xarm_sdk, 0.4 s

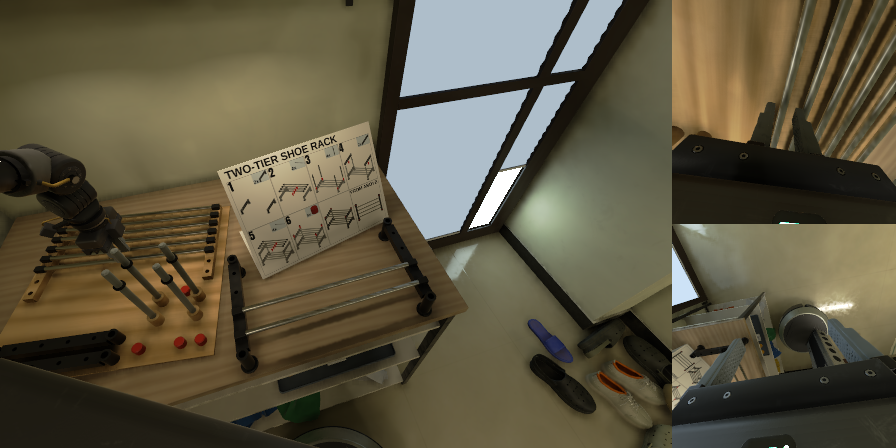R 382 -419 394, 0 0 -100, -84 -54 0, 110. L 444 666 59, 0 0 -100, 93 36 0, 24. Head 13 49. Camera 125 17 705, 64 14 -76, 22 -98 0
right.set_servo_cartesian([382.0, -419.3, 394.3, -179.9, 0.0, -57.4])
right.set_gripper_position(850)
left.set_servo_cartesian([444.4, 665.8, 59.4, 179.9, -0.2, 111.3])
left.set_gripper_position(189)
head.move(12.7, 49.4)

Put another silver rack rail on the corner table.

right.set_servo_cartesian([382.5, -419.3, 394.1, -179.9, 0.0, -57.4])
left.set_servo_cartesian([444.5, 665.5, 31.3, 180.0, 0.3, 111.3])
